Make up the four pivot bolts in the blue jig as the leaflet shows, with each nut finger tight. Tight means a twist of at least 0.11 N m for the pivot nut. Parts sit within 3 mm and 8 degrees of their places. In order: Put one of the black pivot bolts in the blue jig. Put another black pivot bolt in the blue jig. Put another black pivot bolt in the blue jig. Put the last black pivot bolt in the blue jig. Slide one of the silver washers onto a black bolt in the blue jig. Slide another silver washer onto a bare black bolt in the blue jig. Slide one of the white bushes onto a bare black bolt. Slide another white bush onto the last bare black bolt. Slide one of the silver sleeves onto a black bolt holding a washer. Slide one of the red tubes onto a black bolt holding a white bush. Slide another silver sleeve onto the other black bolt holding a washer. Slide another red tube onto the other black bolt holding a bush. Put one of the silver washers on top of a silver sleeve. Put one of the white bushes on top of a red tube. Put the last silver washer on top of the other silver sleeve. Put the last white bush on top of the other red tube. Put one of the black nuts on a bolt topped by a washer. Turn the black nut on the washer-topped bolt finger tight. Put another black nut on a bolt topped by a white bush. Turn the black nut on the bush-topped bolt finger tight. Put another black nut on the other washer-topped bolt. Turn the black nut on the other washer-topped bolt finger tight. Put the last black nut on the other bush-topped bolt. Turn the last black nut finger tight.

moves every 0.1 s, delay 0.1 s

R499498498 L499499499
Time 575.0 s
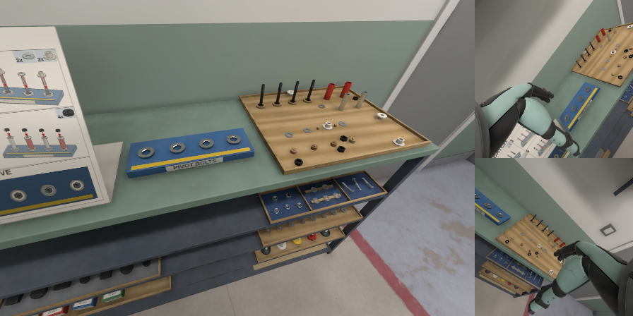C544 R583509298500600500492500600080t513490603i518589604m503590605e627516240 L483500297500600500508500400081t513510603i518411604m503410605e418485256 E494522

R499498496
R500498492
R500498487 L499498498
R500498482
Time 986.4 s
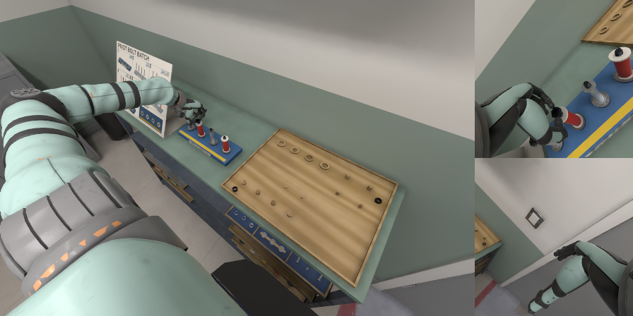C551 R627519247500600500565500576080t513490603i518589604m503590605e611518170 L456622402499600499446499416012t514478590i514443591m505464561e404548329 E540547

L500498499500454499500
L498498500501449500500
L498497500502447501500
L500497499501454501500
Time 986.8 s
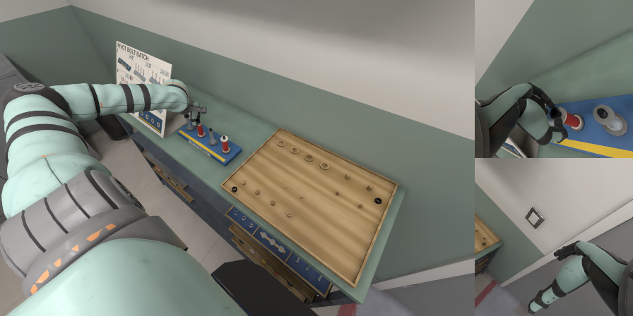C551 R627519247500600500565500576080t513490603i518589604m503590605e611518169 L456622401501600499516499401012t514478590i514443591m505463562e407555332 E540547

L501498498500476501500
L500498498500493501500
hold
hold
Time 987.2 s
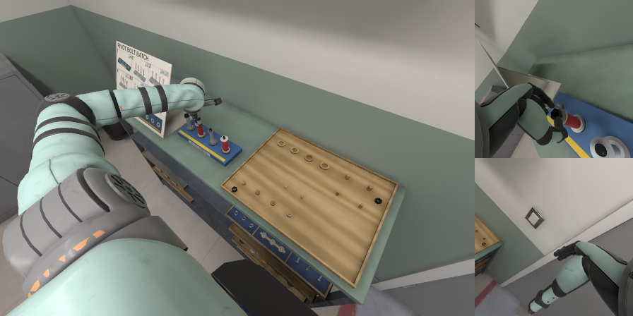C551 R627519247500600500565500576080t513490603i518589604m503590605e611518169 L456621401500600500546500411012t514478590i514443591m505463562e410559334 E540547

L500499499
Lt500499500i500502500
Lt500495500i500505500
hold
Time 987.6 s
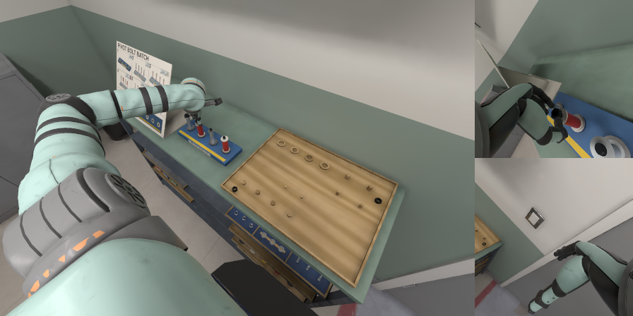C551 R627519247500600500565500576080t513490603i518589604m503590605e611518169 L456622401500600500546500411011t514478590i514444591m505463562e410559334 E540547

Li501505500
Lt500499500i500505500
Lt500501500i500502499
Lt501498498i501503497m500500498
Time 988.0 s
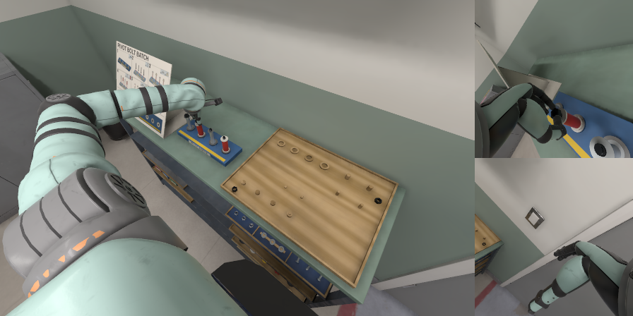C551 R627519247500600500565500576080t513490603i518589604m503590605e611518169 L456621401500600500546500411006t514475591i515448592m505463562e410559334 E540547

L499499499t501495497i501505496m500500497
L499499499500502500500
L499498499500519500500t500493498i501506498m500500497
L500499499500540500500
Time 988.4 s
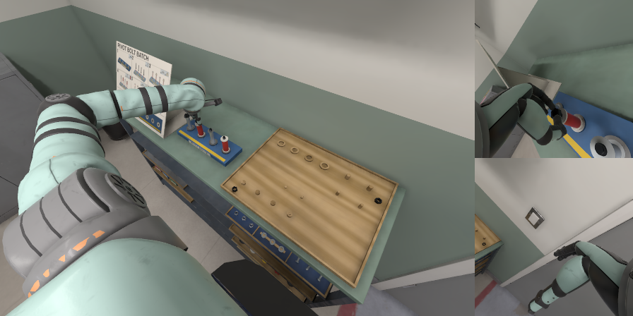C551 R627519247500600500565500576080t513490603i518589604m503590605e611518169 L456622401500600499541500409006t515475590i515449591m505463559e408557333 E540547

L500499499500550500500m500500497
L500499499500551499500
L500499499500548499500
L500499500500543499500m500500498
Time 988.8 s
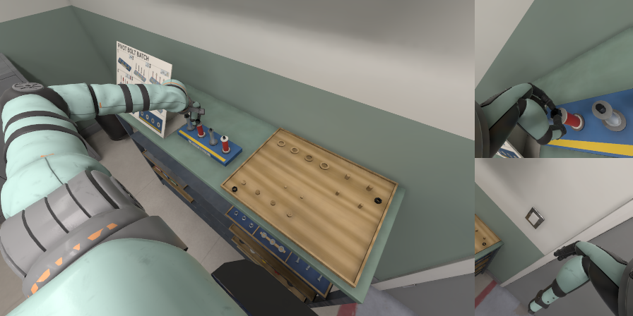C551 R627519247500600500565500576080t513490603i518589604m503590605e611518170 L457622401499600499469499405006t514474590i515449591m505463556e404547329 E540547

L500499502500539499500e497520498
L500499501500543499500
L500499499500550499500m500500498
L500499499500554499500
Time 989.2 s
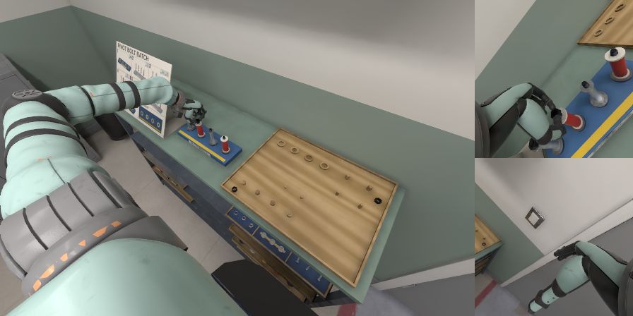C551 R627519247500600500565500576080t513490603i518589604m503590605e611518169 L456622402498600499417498444005t514474590i515449591m505463555e405561329 E540547

L501499499500554499500
L503499498500537499500
L502499498500515500500
L500498498
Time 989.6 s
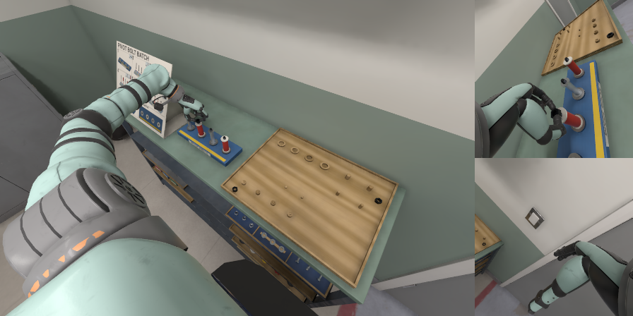C551 R627519247500600500565500576080t513490603i518589604m503590605e611518169 L457622401501600500400501504005t514474590i515449591m505463553e415569335 E540547

hold
Lt501495498m500499499
Lt500498499i500503499
Lt500501500i500499500m500501500
